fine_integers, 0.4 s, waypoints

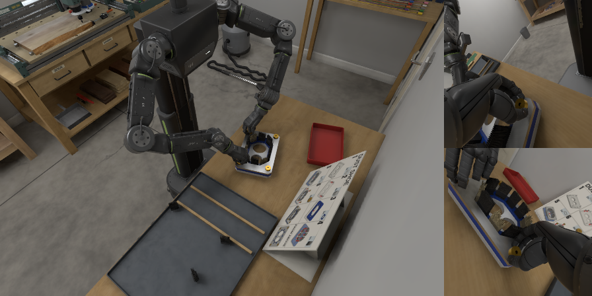R 425 -147 902, 0 0 -100, 81 58 0, 16, tips 14 25 104, 20 53 105, 5 55 105, -8 34 50, -18 34 46. L 362 34 902, 1 0 -100, 34 94 1, 16, tips 13 -24 104, 20 -52 105, 5 -54 105, -8 -34 52, -18 -34 47. Base. Camera 823 -736 1873, -41 48 -78, 80 59 -5
42487,-14659,90162,14330,27914,-1,1605,1403,2507,10411,2020,5271,10454,519,5471,10491,-827,3354,5048,-1794,3378,4567,36238,3409,90163,5340,30902,87,1645,1280,-2396,10389,2028,-5190,10474,462,-5412,10543,-839,-3423,5250,-1767,-3401,4724,0,0,0

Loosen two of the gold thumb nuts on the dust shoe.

42557,-14764,90188,7437,30498,1,106,1303,4107,9911,1927,4676,10347,518,4594,10165,-824,3457,4787,-1807,3494,4270,36193,3431,90192,-2002,31330,33,131,1388,-3911,9898,1890,-4434,10193,452,-4358,10138,-834,-3414,4921,-1792,-3382,4405,0,-8,1
